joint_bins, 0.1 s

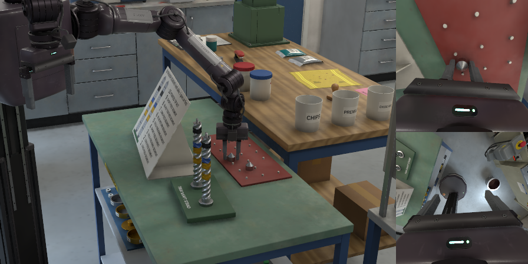R joints -20 142 48 117 -77 49 154, 396 -199 468, 0 0 -100, 0 -100 0, 110. L joints 78 65 -122 63 -48 13 38, 432 550 26, 0 0 -100, 83 55 0, 33. Torso joints 828. Base. Camera 1398 -1026 924, -53 75 -40, 82 58 0

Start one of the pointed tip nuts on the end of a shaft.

128 128 128 128 128 128 128 255 128 128 128 128 128 128 128 0 128 128 128 128
